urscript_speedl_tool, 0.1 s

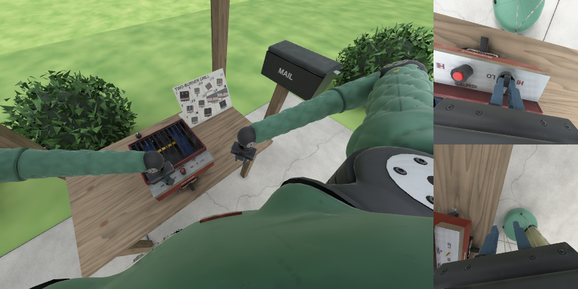R 128 686 361, 0 100 0, 91 0 -41, 32. L -256 727 268, 0 100 0, -80 0 -60, 11. Base. Head -21 56. Camera 892, 0 83 56, 100 0 0

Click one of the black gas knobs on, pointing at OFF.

speedl(in_tool([0.000, 0.000, 0.000, 0.00, 0.00, 0.00]), a=5) # right
rq_move(180) # right
speedl(in_tool([0.000, 0.000, 0.000, 0.00, 0.00, 0.00]), a=5) # left
rq_move(181) # left
set_base([0.000, 0.000, 0.00])
set_head([0.00, 0.00])
